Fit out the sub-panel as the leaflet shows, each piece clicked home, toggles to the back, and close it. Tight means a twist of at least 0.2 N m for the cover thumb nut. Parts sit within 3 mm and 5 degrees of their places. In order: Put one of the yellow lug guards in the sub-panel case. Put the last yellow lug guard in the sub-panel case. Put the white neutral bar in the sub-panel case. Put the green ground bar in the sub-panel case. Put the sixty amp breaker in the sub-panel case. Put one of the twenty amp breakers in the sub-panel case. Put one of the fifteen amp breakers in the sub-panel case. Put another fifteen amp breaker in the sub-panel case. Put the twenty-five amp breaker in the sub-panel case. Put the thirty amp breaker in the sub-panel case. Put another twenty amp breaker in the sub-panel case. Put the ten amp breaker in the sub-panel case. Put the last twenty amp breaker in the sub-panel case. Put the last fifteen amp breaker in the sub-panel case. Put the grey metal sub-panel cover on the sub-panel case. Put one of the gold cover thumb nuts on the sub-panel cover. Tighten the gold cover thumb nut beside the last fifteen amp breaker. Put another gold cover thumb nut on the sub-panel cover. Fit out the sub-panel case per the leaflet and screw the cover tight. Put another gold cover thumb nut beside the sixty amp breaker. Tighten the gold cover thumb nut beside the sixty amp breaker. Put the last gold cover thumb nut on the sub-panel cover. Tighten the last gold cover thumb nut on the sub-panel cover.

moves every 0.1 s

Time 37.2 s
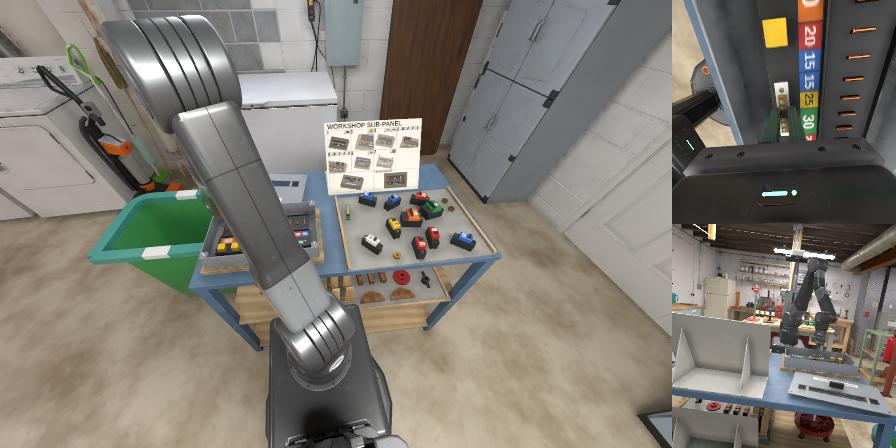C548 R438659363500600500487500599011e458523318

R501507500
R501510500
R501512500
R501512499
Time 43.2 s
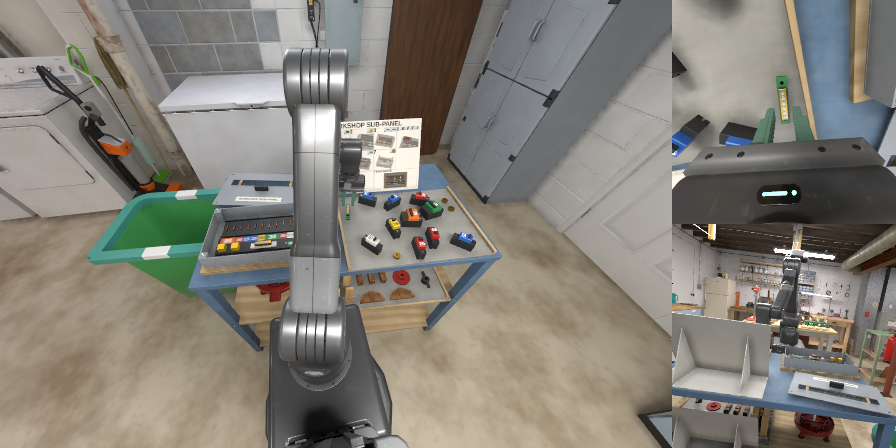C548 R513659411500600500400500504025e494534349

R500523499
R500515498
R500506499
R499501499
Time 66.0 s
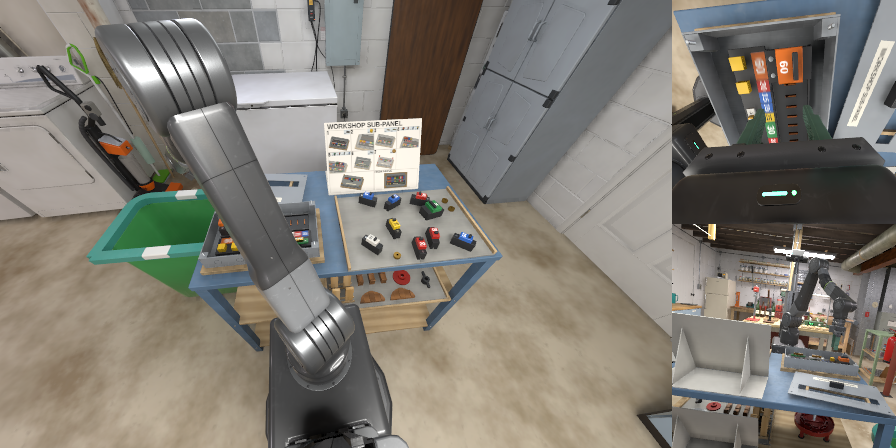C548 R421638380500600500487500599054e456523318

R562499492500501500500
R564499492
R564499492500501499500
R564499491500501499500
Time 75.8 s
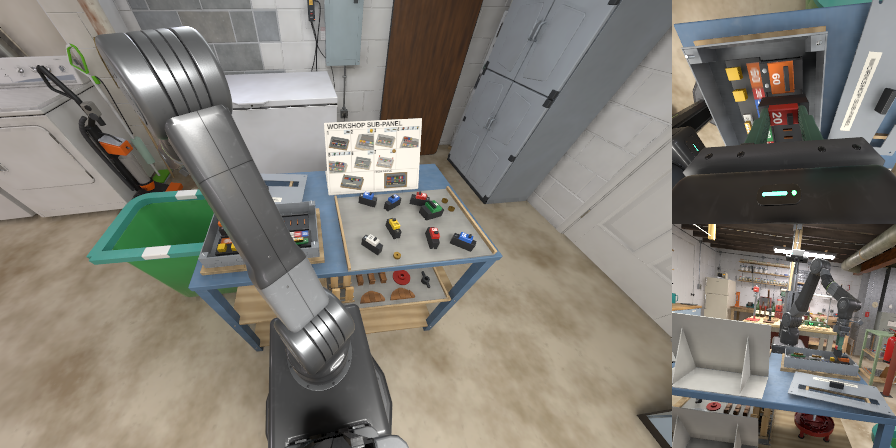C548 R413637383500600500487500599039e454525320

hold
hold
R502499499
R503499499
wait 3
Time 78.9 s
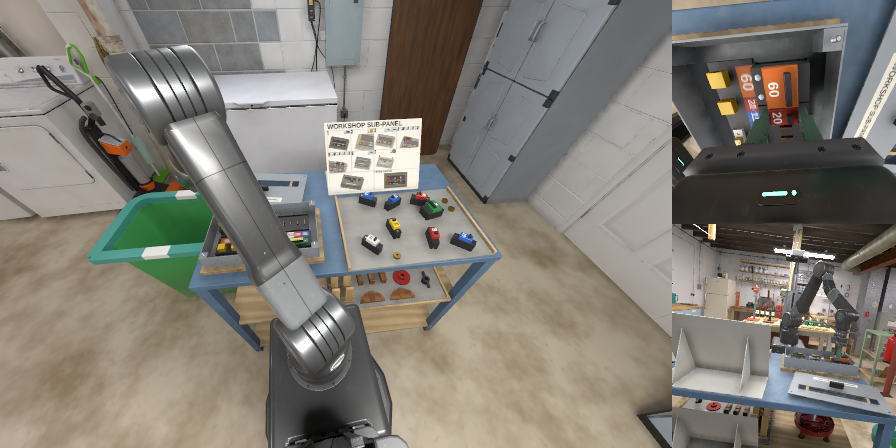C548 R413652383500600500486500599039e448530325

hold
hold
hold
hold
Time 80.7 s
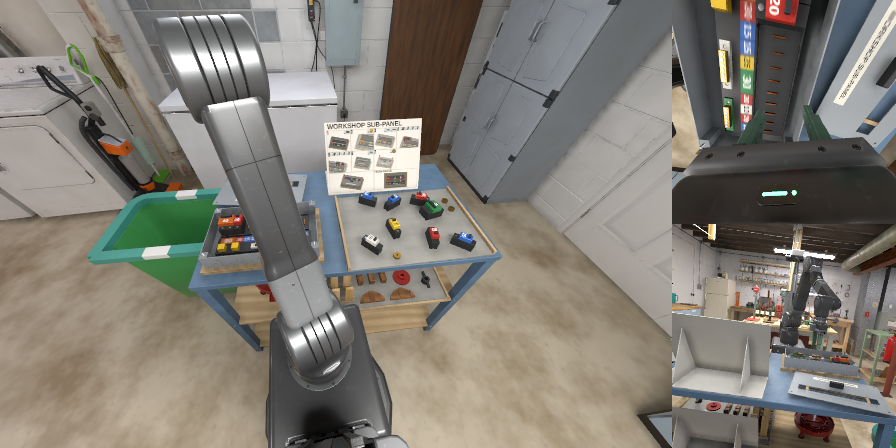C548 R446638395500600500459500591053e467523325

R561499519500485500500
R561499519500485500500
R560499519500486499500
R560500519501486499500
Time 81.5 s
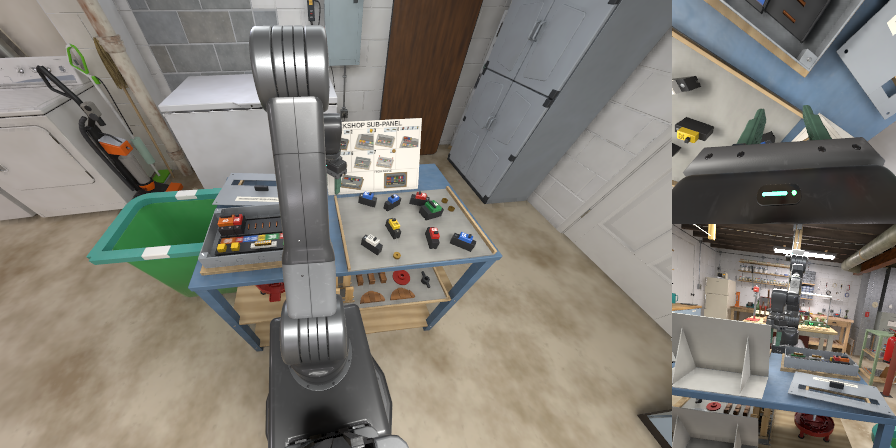C548 R499638413499600500424500565053e488527338

R560499519500486499500
R558500519501486499500
R553501517501487499500
R546503514500489499500
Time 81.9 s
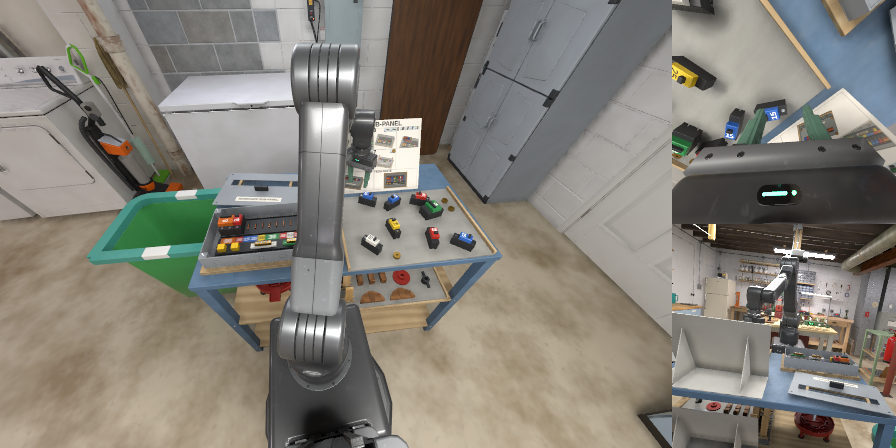C548 R524639422500600500412500547053e499532346

R532512510500492499500
R519521506500495500500
R508523502
R502520500
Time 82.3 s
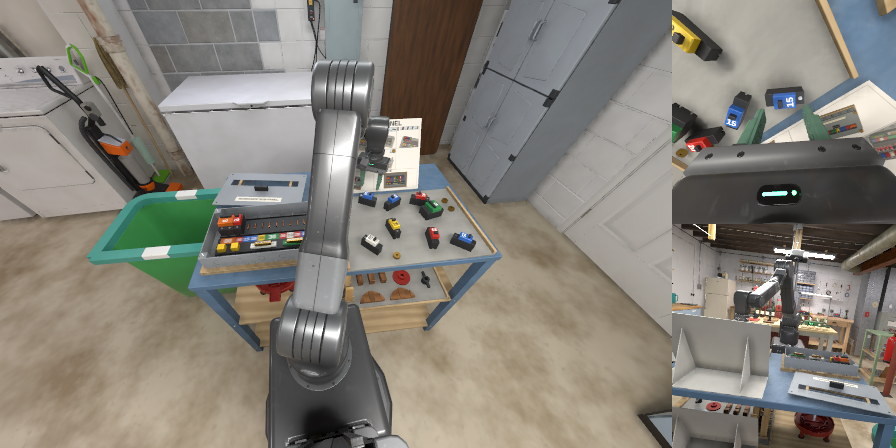C548 R534646425499600499408500540053e504539352

R499511499
R498503499
hold
hold
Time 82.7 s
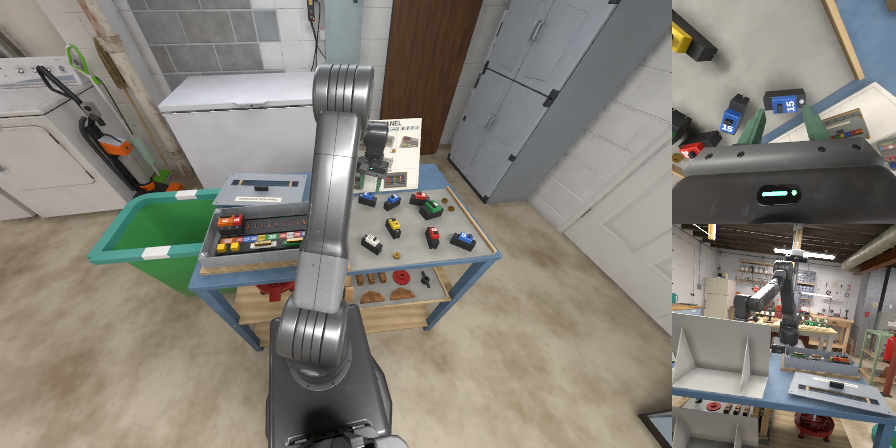C548 R534650425500600500408500540053e505540354

hold
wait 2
R498499498
hold
hold
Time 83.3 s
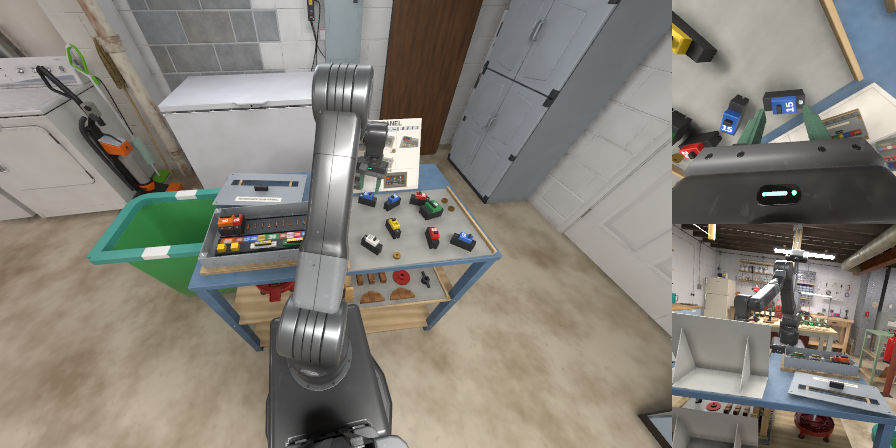C548 R534649425500600500408500540053e504539354

hold
R499506500
R499513500
R500519500
R500519499
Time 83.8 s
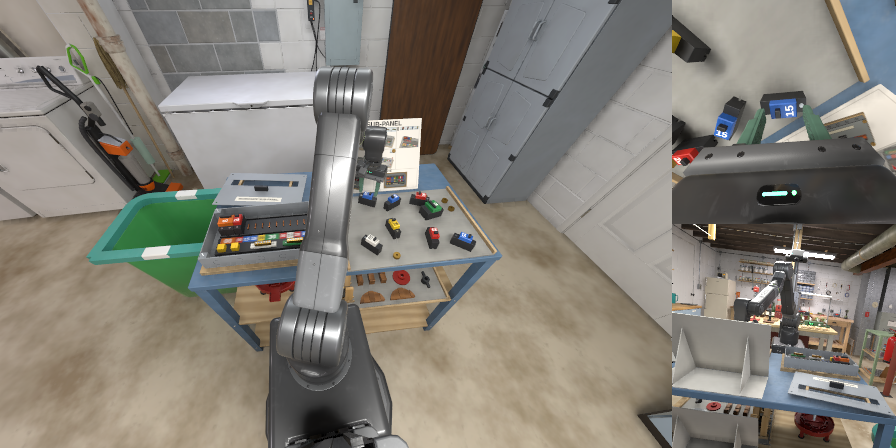C548 R534655425500600500408500540053e505542356

R500512498
R499503499
R499499499
R499499499501499500460
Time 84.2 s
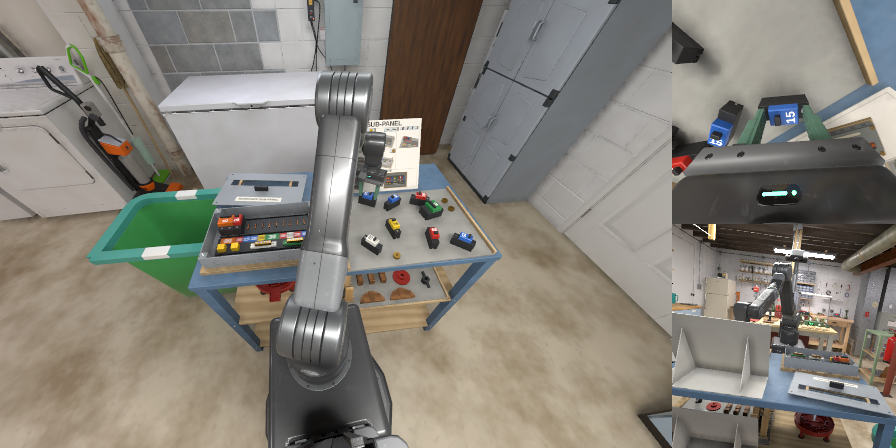C548 R534658425500600500408500540053e505543357

R500499499501499500460
R500499499500500500460
R499499499500500500461
hold
hold
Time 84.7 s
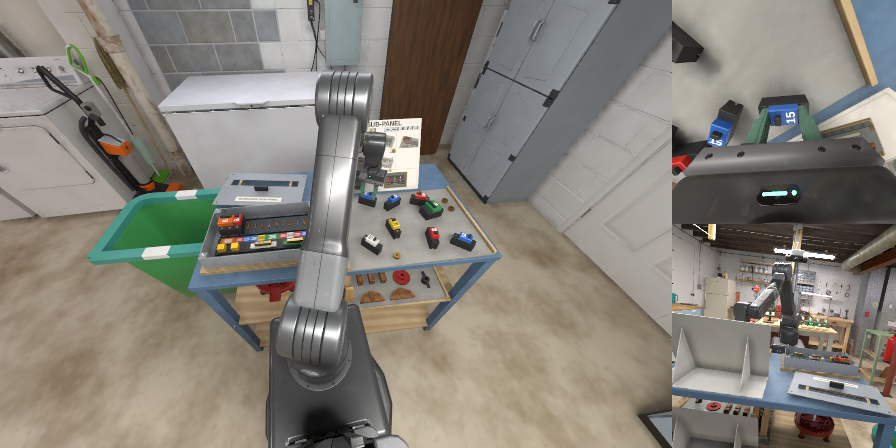C548 R534658425500600500408500539039e505543357

hold
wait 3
R500492499
R500484499
R499471499
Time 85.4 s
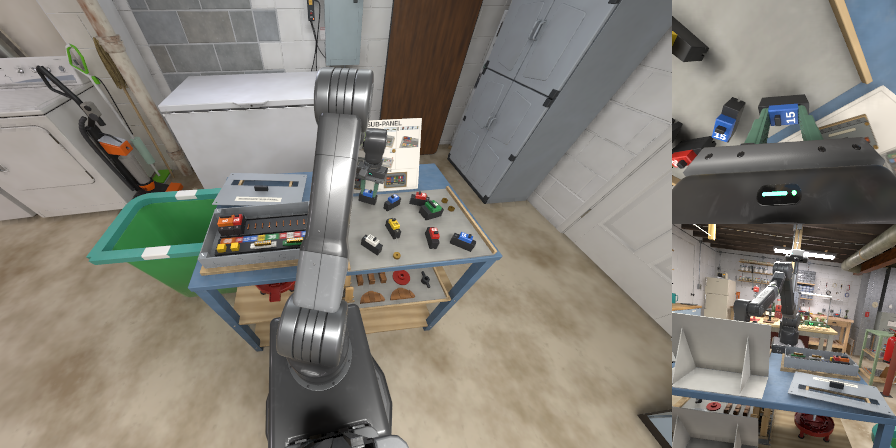C548 R534654425500600500408500539039e505542356

R499461499
R499455499
R499455499
R497461498
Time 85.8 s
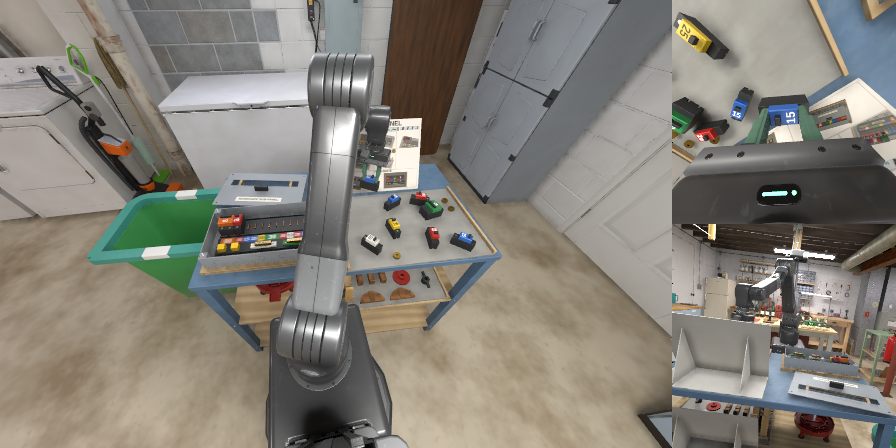C548 R534635425500600500408499539039e504535349

R494469497500497499500
R483481494500491499500
R470491489500485500500
R456497484500478500500
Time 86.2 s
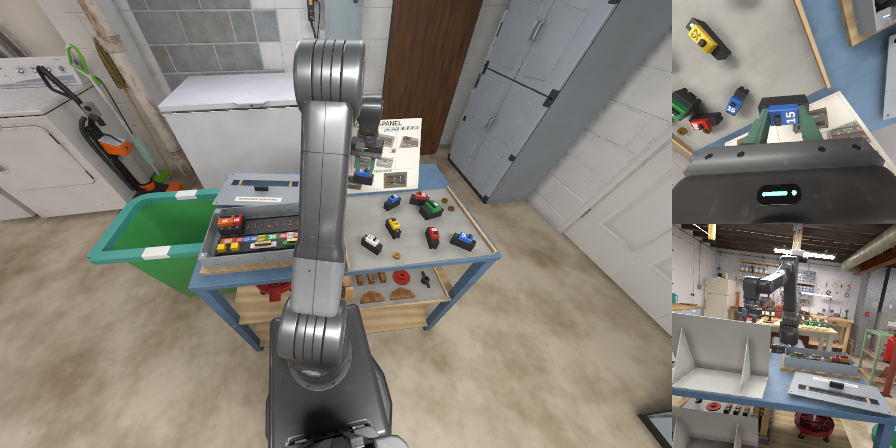C548 R524628422500600500403500523039e499530343

R447499481500472500500
R442499479500470500500
R440498478499469501500
R440498478499469501500
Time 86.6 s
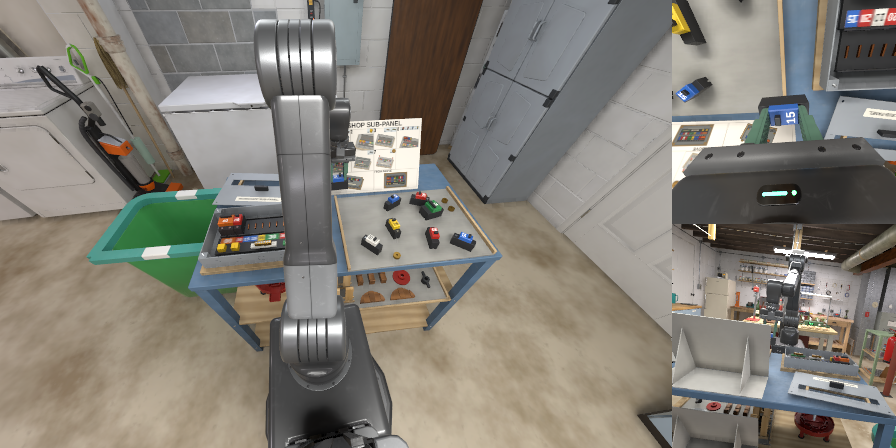C548 R499628413500600500403500476039e489524334

R440499478500469500500
R440500479500468500500
R440499479500468501500
R440499478500469501500
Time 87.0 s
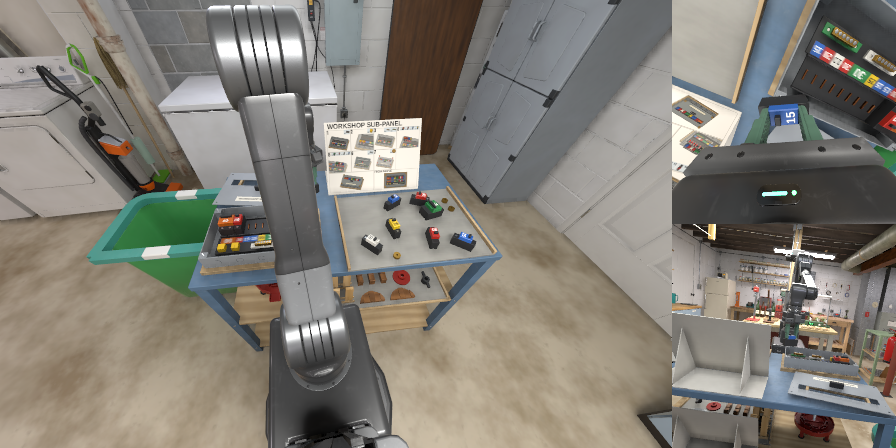C548 R472628403500600500425500434039e480521326

R441498478500469501500
R441499479500469500500
R440499479500469500500
R440499479499468501500
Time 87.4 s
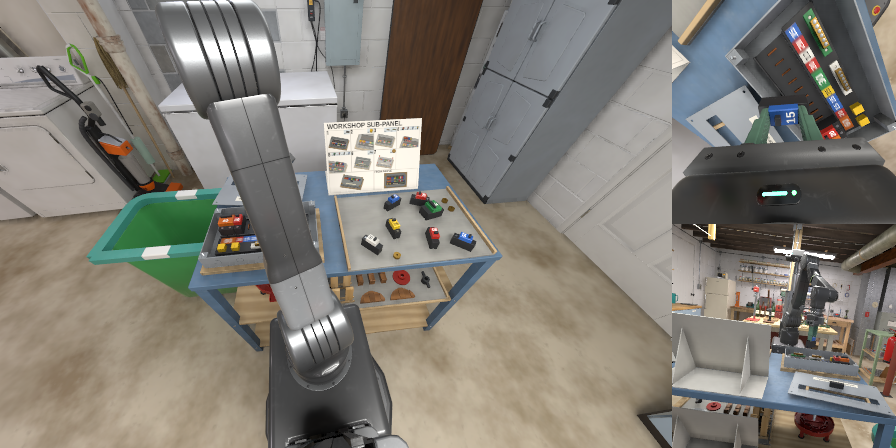C548 R446628394501600500465501407039e471520320

R442499479499469501500
R446499481500471501500
R451500483500475501500
R464504487500481501500
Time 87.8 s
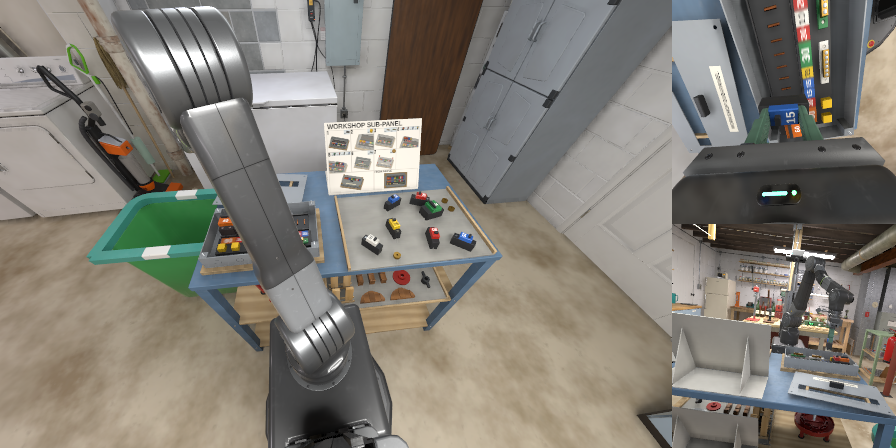C548 R423629386500600500505500400039e462521317

R478510492500488500500
R490516496500494501500
R498520498
R501514500
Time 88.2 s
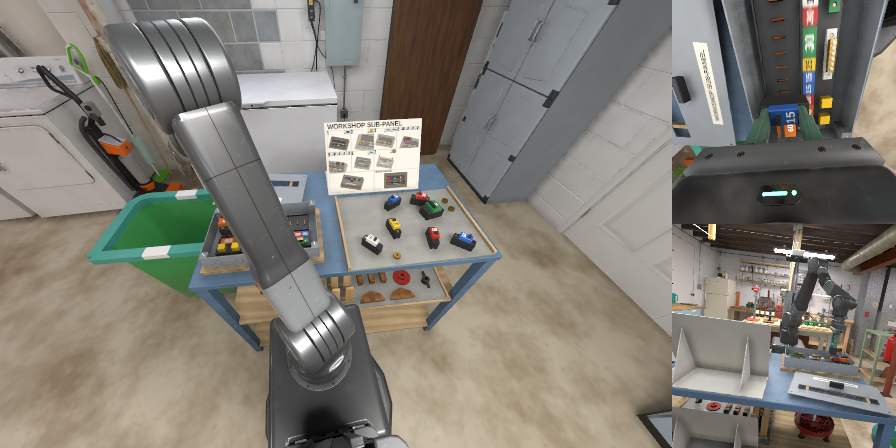C548 R419636384500600500514500401039e458523319

R502506500
hold
R501499499
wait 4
R502499499
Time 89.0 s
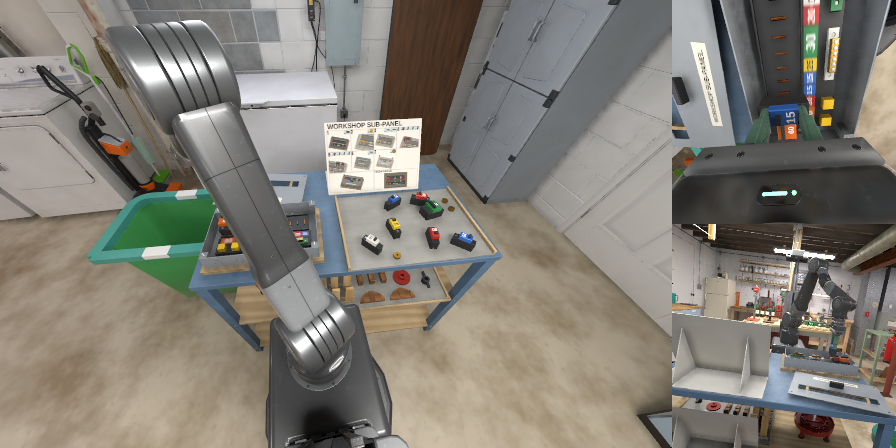C548 R419637384499600500514500401039e457524319

R503499499
hold
hold
hold
R501505499
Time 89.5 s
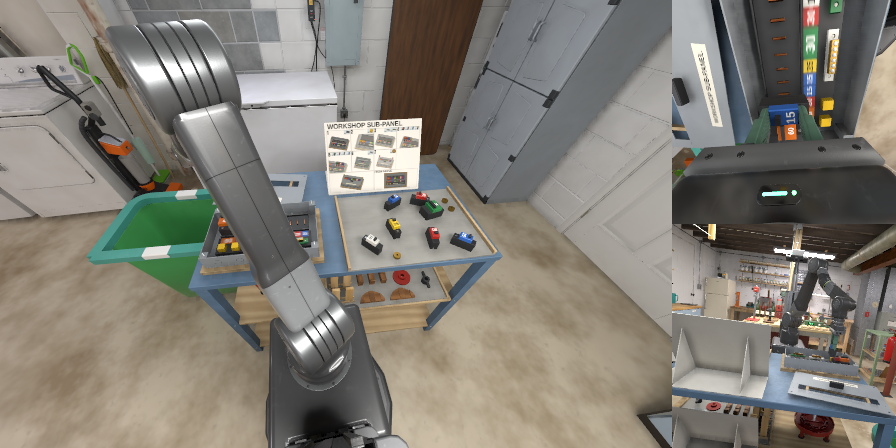C548 R420637384499600500514500401039e457524319

R501513499
R500520499
R499523499
R499521499
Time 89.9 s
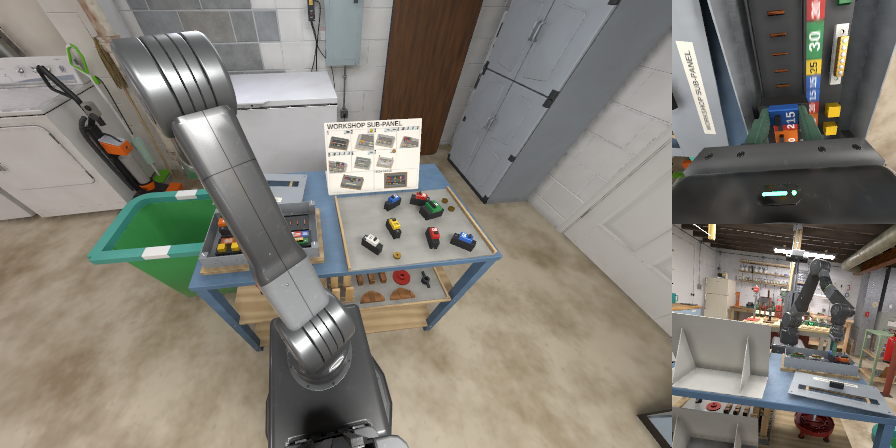C548 R419647384500600500514500401039e454526323

R500516499
R501512499
R501508499
R501506499
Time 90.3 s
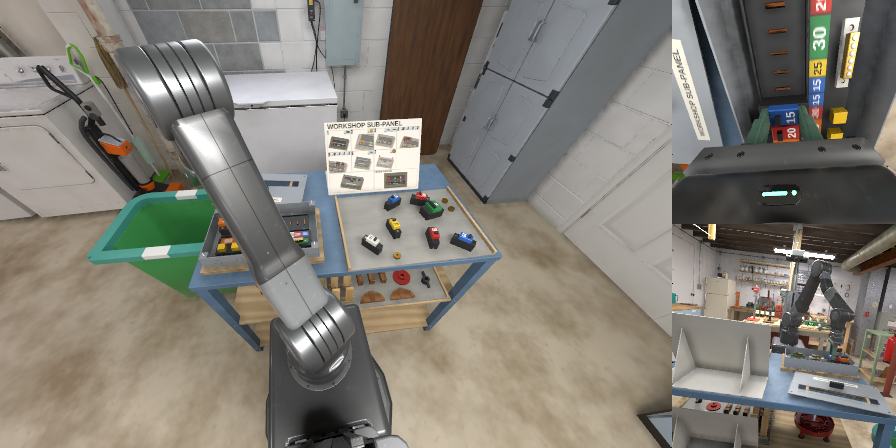C548 R419652384499600500514500401039e451529326

R501506499
R501509499
R501511499
R501512499
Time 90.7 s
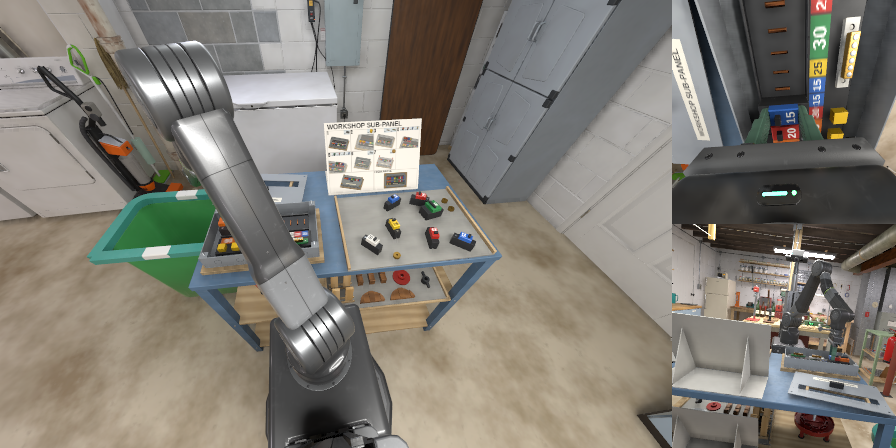C548 R419652385500600500514500401039e451529327

R502513499
R502511499
R502508499
R502503499
R502498499
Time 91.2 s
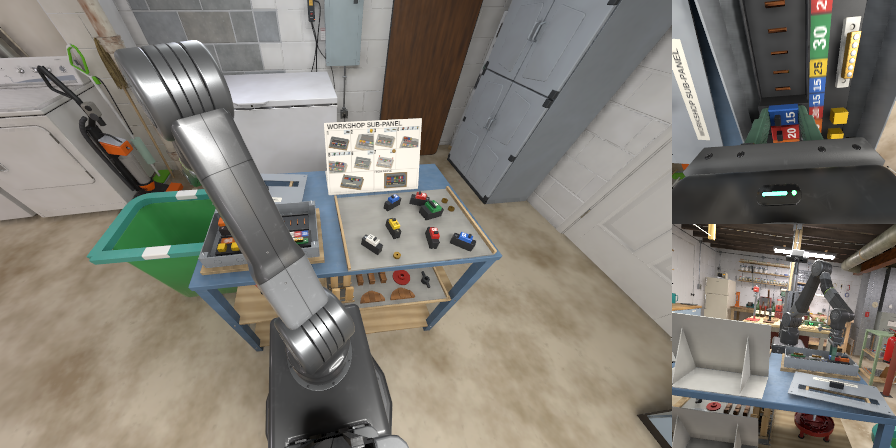C548 R419652385499600500514500401039e451529326

R502497499
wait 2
R502498499
R502499499500500499514
R502500499
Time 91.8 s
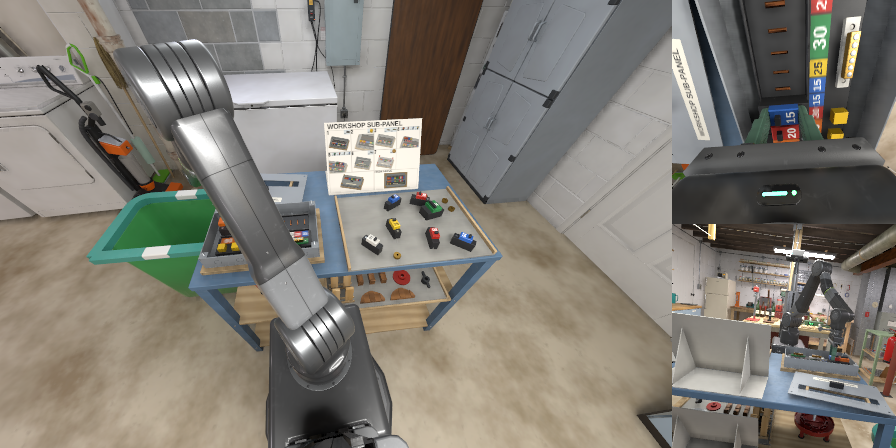C548 R419652384500600500514501401039e451529325

hold
hold
hold
hold
R500499499
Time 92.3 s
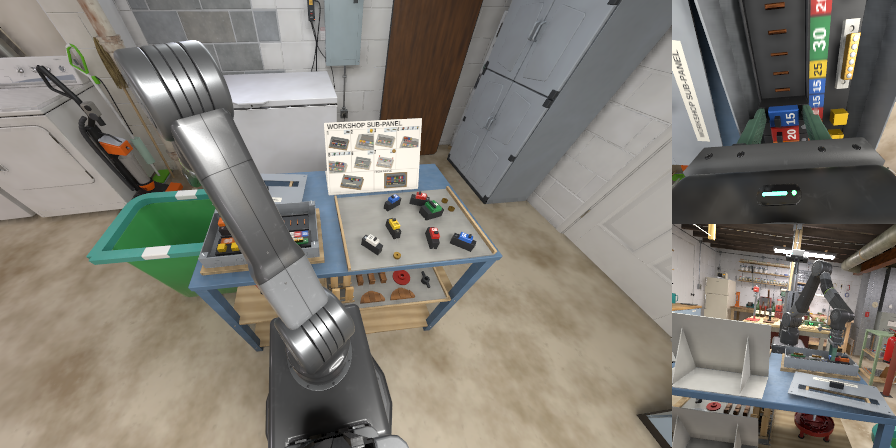C548 R419652384500600500514500401053e451529326

hold
hold
hold
R501492499
R501484499
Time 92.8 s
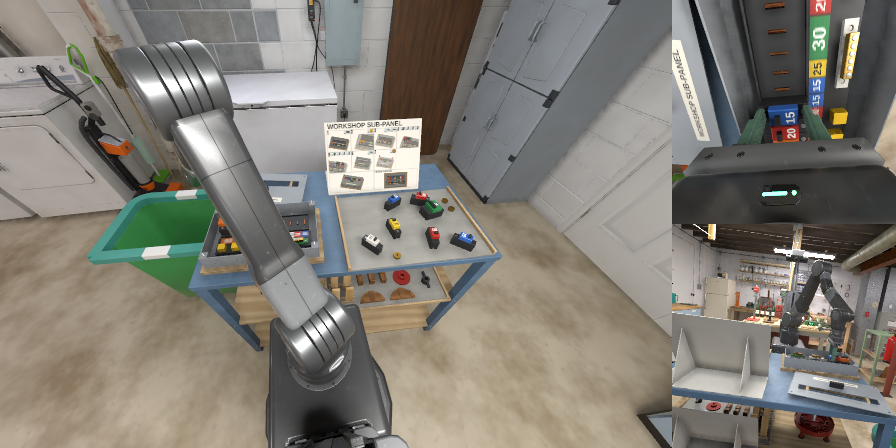C548 R419651384500600500514500401053e451529325

R502474499
R503468500
R510474502500502501500
R520485504500505500500
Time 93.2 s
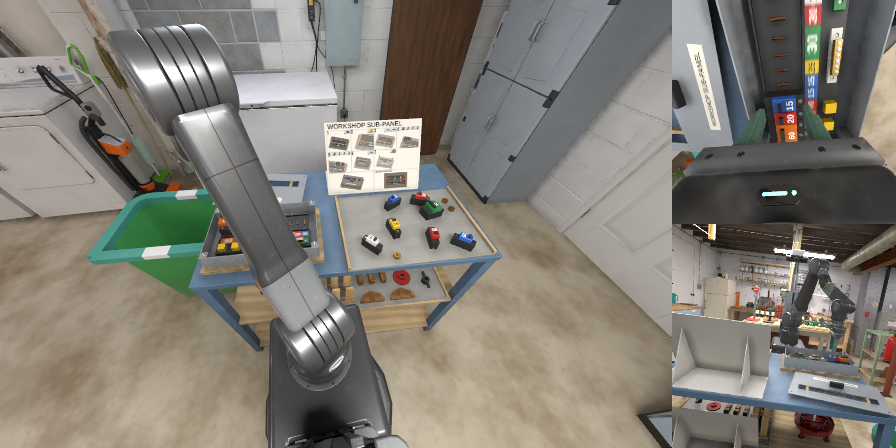C548 R421640385500600500512501401053e457524321

R535494508499508500500
R547498511500510500500
R556499513500512500500
R561499513500513500500
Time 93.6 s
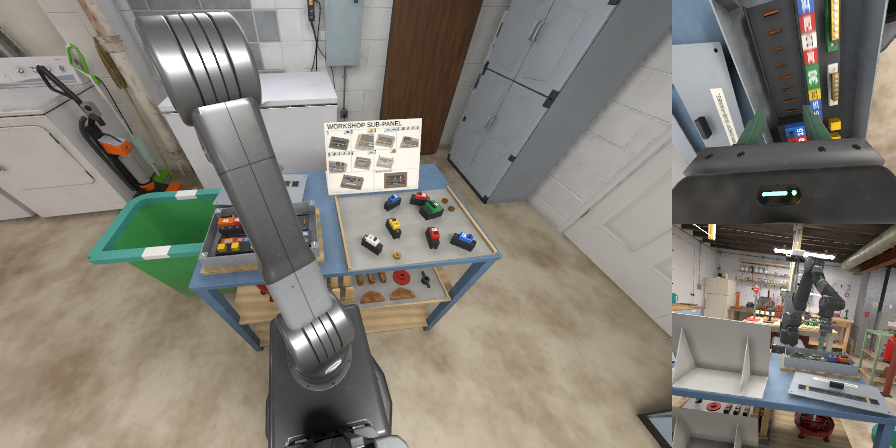C548 R440638390500600500497500400053e465522322

R562499514500513500500
R562499515500513499500
R562499515500513499500
R562500515501513499500
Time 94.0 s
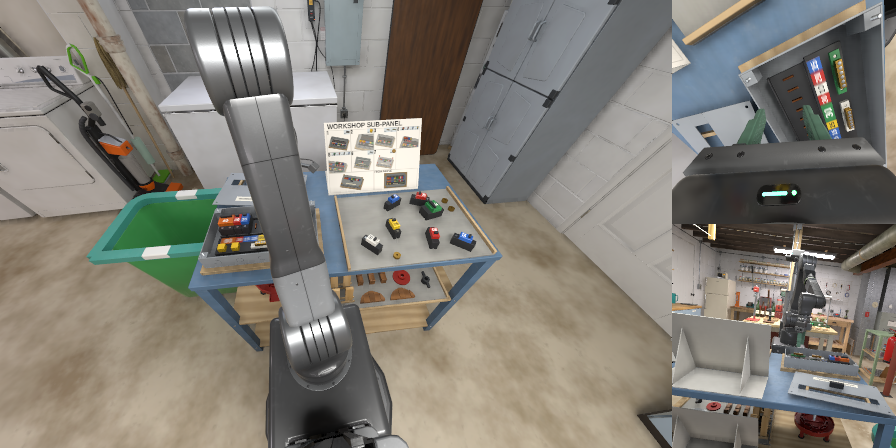C548 R467638397499600499478499403053e476521325

R562500515501513499500
R562499515500514500500
R562499515500514500500
R562500515500513499500
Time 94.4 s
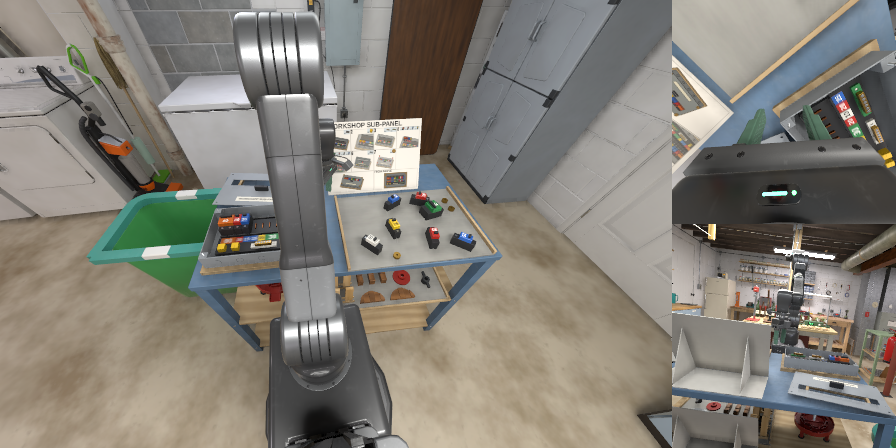C548 R494638404499600500458499409053e486523331

R561500514500513499500
R561499514500513499500
R562499515501513499500
R562500515501514499500
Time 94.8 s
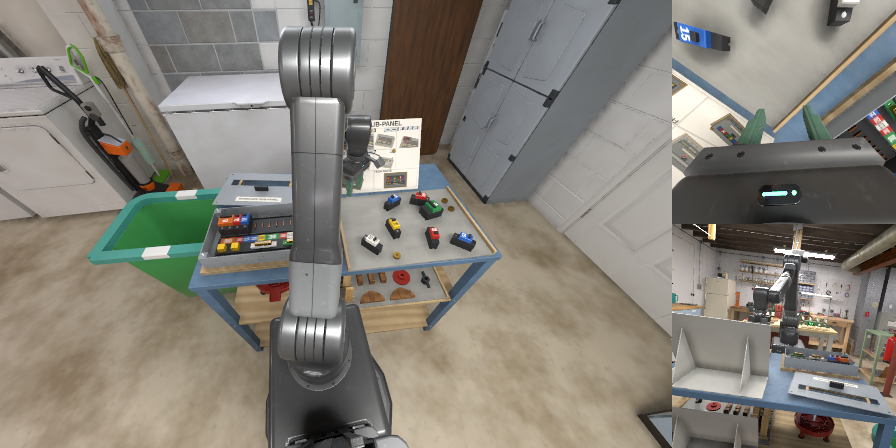C548 R521638411499600500441500420053e497527338

R561500514500514499500
R560499514500513499500
R557499513500512499500
R551501512500511499500
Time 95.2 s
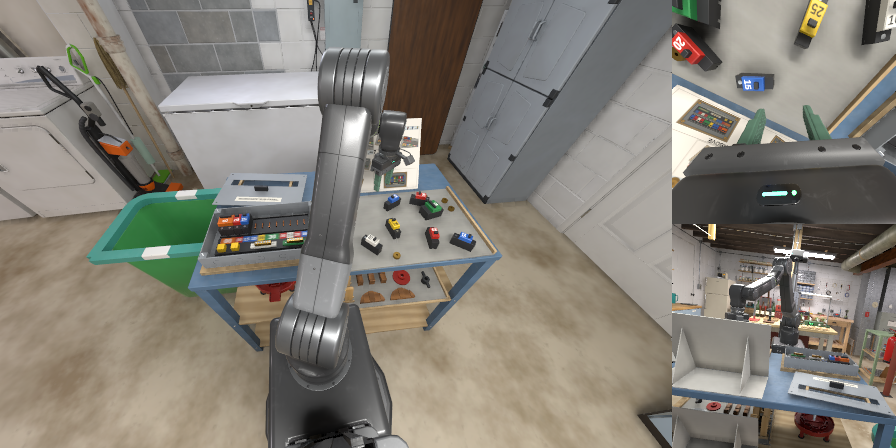C548 R547638418500600500426500433053e510534346

R538509509500509500500
R525518506501506500500
R512522502
R503522500
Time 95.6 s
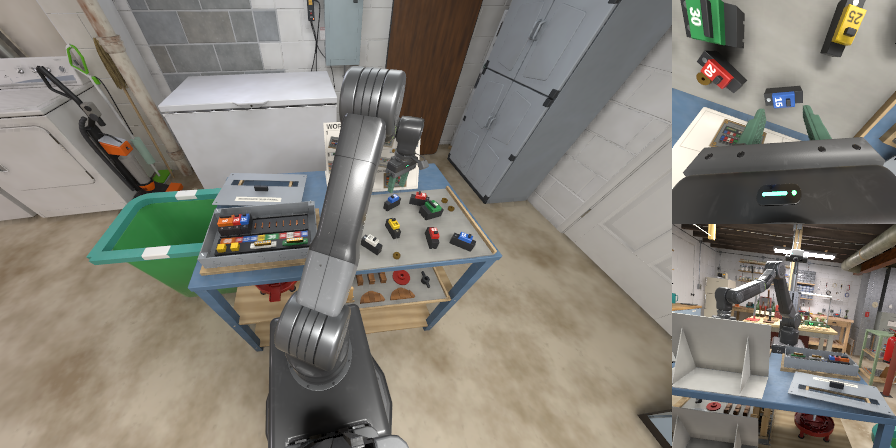C548 R559645421499600500420499441053e517541352

R500515499500500499500
R499506499
R499500499
hold
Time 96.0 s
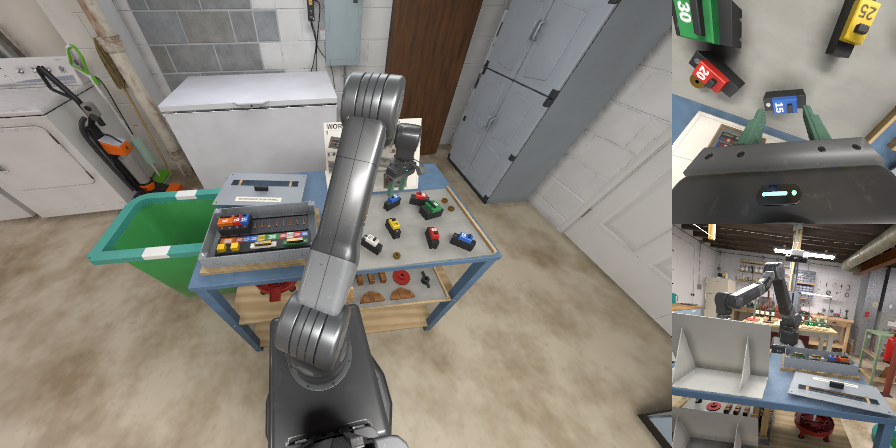C548 R560650421500600500420500441053e518543353

hold
hold
hold
R497499499
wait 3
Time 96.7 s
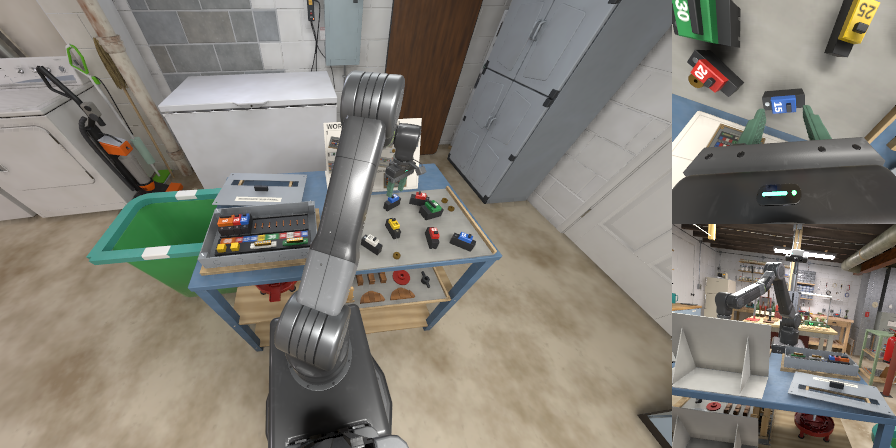C548 R559650421500600500420500441053e517543353

R499505499
R500513499
R500518499
R499519499
